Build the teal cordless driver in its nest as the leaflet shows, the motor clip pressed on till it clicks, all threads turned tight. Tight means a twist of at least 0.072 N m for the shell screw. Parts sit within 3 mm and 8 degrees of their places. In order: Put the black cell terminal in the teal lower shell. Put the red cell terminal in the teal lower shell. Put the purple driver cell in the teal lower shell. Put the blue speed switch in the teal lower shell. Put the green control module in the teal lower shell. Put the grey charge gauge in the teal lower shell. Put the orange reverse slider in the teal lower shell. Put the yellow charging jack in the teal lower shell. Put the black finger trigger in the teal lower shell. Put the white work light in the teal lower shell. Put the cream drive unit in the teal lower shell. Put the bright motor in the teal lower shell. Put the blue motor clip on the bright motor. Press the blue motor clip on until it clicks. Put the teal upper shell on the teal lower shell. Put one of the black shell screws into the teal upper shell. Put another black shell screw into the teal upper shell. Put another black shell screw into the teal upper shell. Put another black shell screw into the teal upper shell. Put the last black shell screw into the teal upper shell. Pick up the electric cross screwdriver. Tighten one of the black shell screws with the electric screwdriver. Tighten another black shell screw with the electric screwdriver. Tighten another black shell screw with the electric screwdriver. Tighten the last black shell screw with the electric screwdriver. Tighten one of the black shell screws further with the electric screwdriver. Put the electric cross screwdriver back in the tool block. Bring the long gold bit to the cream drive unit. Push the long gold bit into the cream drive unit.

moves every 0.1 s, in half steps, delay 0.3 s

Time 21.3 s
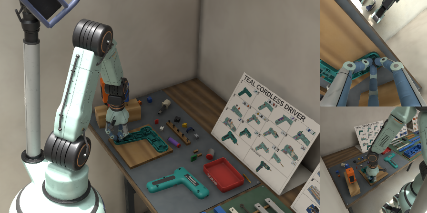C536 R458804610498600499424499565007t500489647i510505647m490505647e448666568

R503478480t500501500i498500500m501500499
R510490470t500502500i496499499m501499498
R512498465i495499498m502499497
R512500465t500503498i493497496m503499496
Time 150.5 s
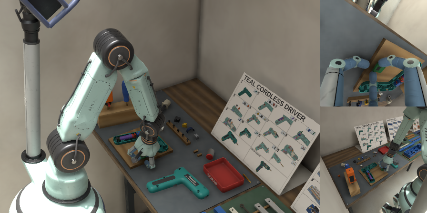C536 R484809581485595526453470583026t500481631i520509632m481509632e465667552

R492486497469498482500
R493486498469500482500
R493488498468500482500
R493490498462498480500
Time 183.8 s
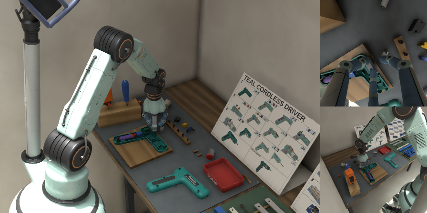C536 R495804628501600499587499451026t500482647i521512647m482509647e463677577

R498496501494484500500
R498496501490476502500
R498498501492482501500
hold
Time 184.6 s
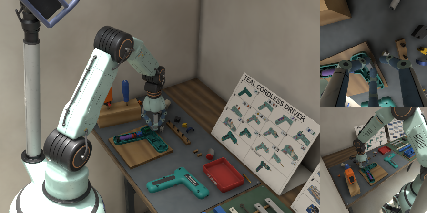C536 R495803628501600494593497463025t500482646i521512647m483509646e463678579

R500502500
R500502500
R500504500
hold
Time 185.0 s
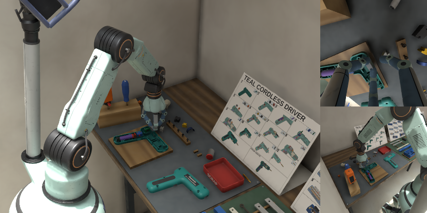C536 R495803628501600494593497463025t500482646i521512647m483509646e463678579

R500502500
R500500500
hold
hold
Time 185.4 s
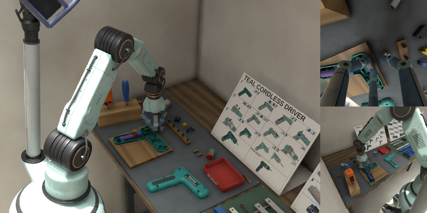C536 R495804628501600494593497463025t500482646i521512647m483509646e463678579

hold
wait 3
R500498500
hold
R503496501500502500500
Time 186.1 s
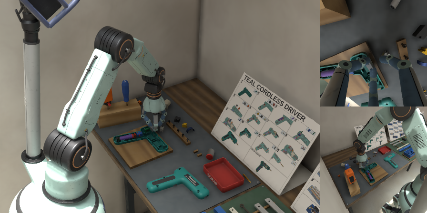C536 R495804628501600494593497463025t500482646i521512647m483509646e463678579

R503496501501504502500
hold
hold
hold
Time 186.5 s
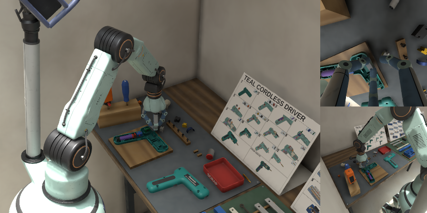C536 R495803628501600494592497462025t500482646i521512647m483509646e463678579

R500502500
hold
R500502500
R500504500
hold
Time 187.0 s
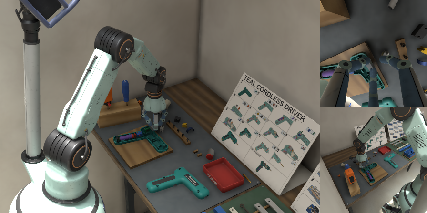C536 R495803628500600495592498461025t500482646i521512647m483509646e463678579

R500502500
R500502500
R500504500
R500504500
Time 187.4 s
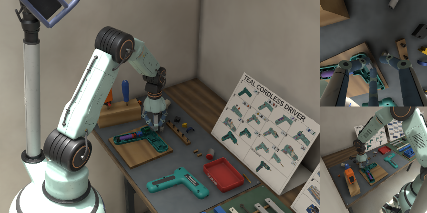C536 R495804628500600495592498461025t500482646i521512647m483509646e463679579

R500500500
Rt500501501m504500501
R500500500t500502501m505500501
Rt500503501m507499500
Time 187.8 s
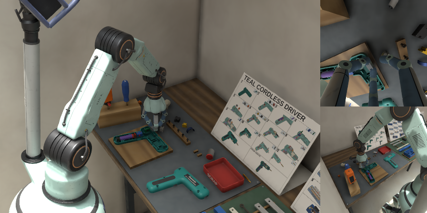C536 R495804628500600495592498461025t500482646i521512647m483509646e463679579

Rt500504500m507496499
Rt500505499m506494497
Rt500505497m504491496
R500498500
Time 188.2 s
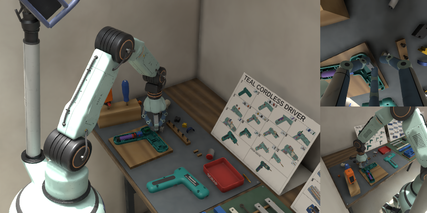C536 R495804628500600495592498461025t500482648i521512647m486511648e463679579

R500496500499500498500
R499496498
R499496498501502497500
hold
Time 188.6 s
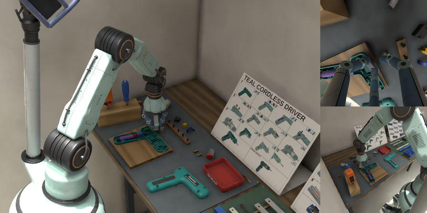C536 R495804628500600495592498461024t500482647i521512647m486510647e463679579

hold
R500502500
hold
R500504500
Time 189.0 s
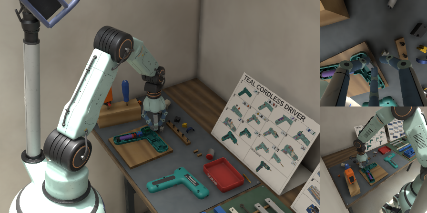C536 R495803628502600495592496460024t500482647i521512647m486510647e463678578

hold
R501502502
R500502500
R500504500
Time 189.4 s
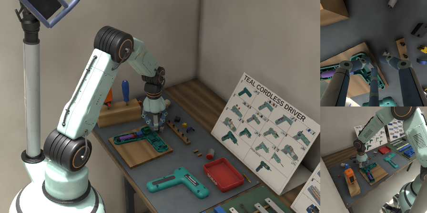C536 R495804628502600495592496460024t500482647i521512647m486510647e463678579

hold
R500500500t500501499m498498499
Rt500502498m497497498
Rt500504498m496496498
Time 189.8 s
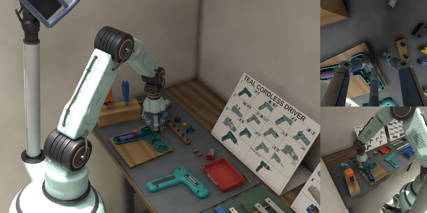C536 R495804628502600495592496460024t500482647i521512647m486510647e463678579

Rt500505498m498494498
Rt500506498m501493498
Rm506493498
Rt500499500m504498500
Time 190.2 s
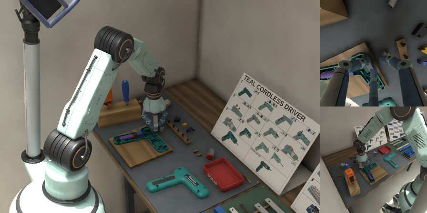C536 R495804628502600495592496460026t500482646i521512647m482509646e463678579

Rt500492500m501500500
Rt500489500m499500499
Rt500490499m498500498
Rt500498500m498500499
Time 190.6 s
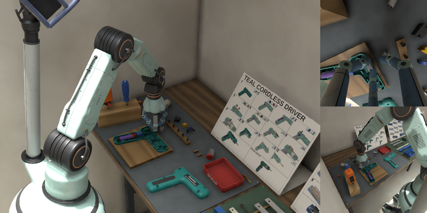C536 R495804628502600495592496460027t500482646i521512647m481509647e463678579

Rt500504500m499501500
Rm500502501
hold
hold
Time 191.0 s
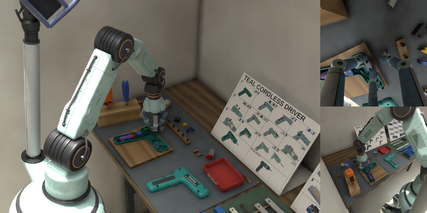C536 R495804628502600495592496460033t500473646i521512647m480508646e463678579

Rm500501500
hold
hold
hold
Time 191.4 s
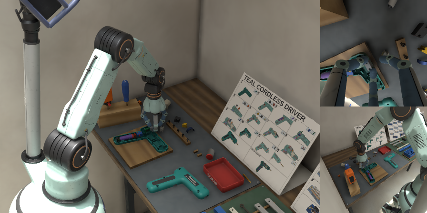C536 R495804628502600495592496460031t500477646i521512647m480511646e463678579

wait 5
R500500500502504499500
R500498500503510501500
R499496498504514500500
R497496499507516502500
R497498499505514502500
R499500498503508501500
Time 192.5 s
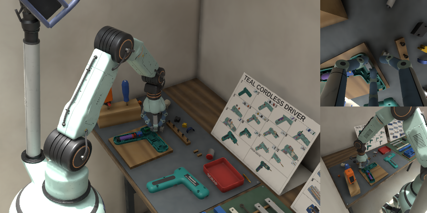C536 R495804628501600496590497457031t500477646i521512647m480511646e463678579

R500500500
R500500500500502500500
hold
hold
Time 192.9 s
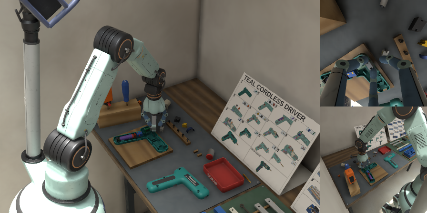C536 R495803628500600499586499449031t500477646i521512647m480511646e463677577

hold
Rt500506500m505498500
hold
hold
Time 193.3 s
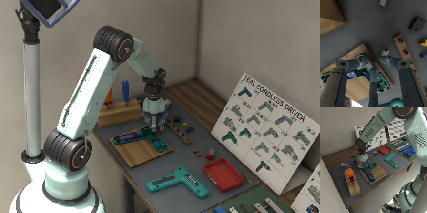C536 R495803628500600499585499448031t500477646i521512647m480511646e463677577

hold
Rt500502501m503498500
Rm504497500
Rt500503500m505496499
